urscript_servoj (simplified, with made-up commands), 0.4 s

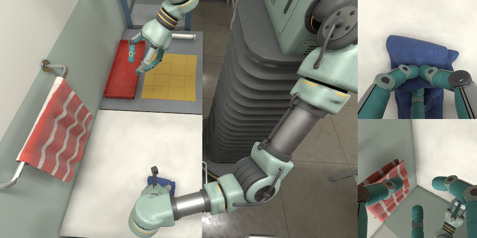R joints 106 9 -117 118 -155 68 140, 507 79 1100, 58 34 -74, -77 54 -34, 47, tips 0 -31 147, 27 16 147, -27 16 147. L joints 22 35 0 65 93 -118 58, 452 426 820, 0 -37 -93, -86 -48 19, 6, tips 0 11 146, 5 -2 148, -14 -7 146. Torso joints 500. Base. Camera 371 530 1556, 1 -48 -88, -100 -1 -1
right: servoj([1.8432, 0.1602, -2.0487, 2.0525, -2.7073, 1.1920, 2.4398])
right: rq_move(171)
right: set_thumb([0.000, -0.031, 0.147])
right: set_index([0.027, 0.016, 0.147])
right: set_middle([-0.027, 0.016, 0.147])
left: servoj([0.3873, 0.6178, -0.0019, 1.1407, 1.6314, -2.0661, 1.0203])
left: rq_move(245)
left: set_thumb([0.000, 0.011, 0.146])
left: set_index([0.005, -0.002, 0.148])
left: set_middle([-0.014, -0.007, 0.146])
set_torso([0.500])
set_base([0.000, 0.000, 0.0000])

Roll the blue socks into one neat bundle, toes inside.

right: rq_move(172)
right: set_index([0.027, 0.015, 0.147])
right: set_middle([-0.028, 0.015, 0.147])
left: servoj([0.3969, 0.6397, -0.0020, 1.1432, 1.6634, -2.0922, 1.0355])
left: rq_move(112)
left: set_thumb([0.000, 0.047, 0.146])
left: set_index([0.045, -0.027, 0.146])
left: set_middle([-0.044, -0.025, 0.146])
set_base([0.000, 0.000, 0.0001])
